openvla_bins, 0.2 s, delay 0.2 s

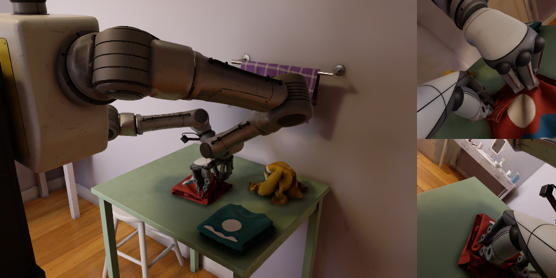R -22 178 1252, 4 91 41, -78 -24 59, 0, tips 17 40 134, 26 55 136, 5 52 135, -11 52 132. L 43 147 1331, 4 91 41, -77 -23 59, 0, tips 17 -44 135, 28 -56 136, 7 -56 135, -11 -51 131. Base. Camera 662, 0 -93 -36

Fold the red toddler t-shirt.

128 128 128 127 128 128 89 125 106 132 130 147 130 128 145 129 128 139 128 128 129 129 126 128 128 84 125 151 132 129 112 130 128 115 129 128 115 128 128 128 128
